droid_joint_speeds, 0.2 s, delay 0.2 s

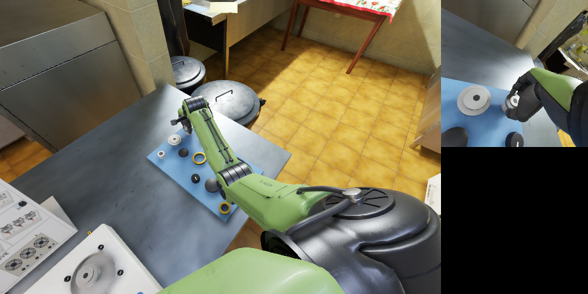R joints 35 -1 68 -66 -1, 675 -142 49, 0 0 -100, 100 3 0, 34, tips 15 22 124, 24 70 125, 5 71 125, -10 40 62. Torso joints 807. Base. Head -26 54. Camera 115 -32 672, 52 -25 -81, -44 -90 0

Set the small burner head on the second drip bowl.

[0.24, -0.01, 0.40, -0.64, 0.01, 0.80, 0.000, 0.000, 0.000, 0.000, 0.000, 0.000, 0.000, 0.000, 0.000, 0.000, 0.005, -0.009, 0.000, 0.000, 0.000, 0.00, 0.00, 0.00]
